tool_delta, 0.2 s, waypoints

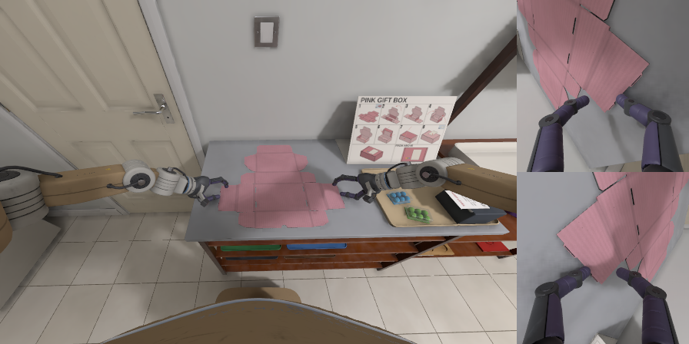R 332 575 410, -53 77 36, -64 -64 43, 38, tips 0 -27 145, 0 28 147. L -150 574 398, 52 77 38, -62 64 -45, 40, tips 0 28 146, 0 -28 146. Base. Head 0 49. Camera 606, 0 75 66, 100 0 0

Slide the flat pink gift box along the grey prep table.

R518507508500501500503t500497501i500500500 L504507494500500500501t500501500i500500500
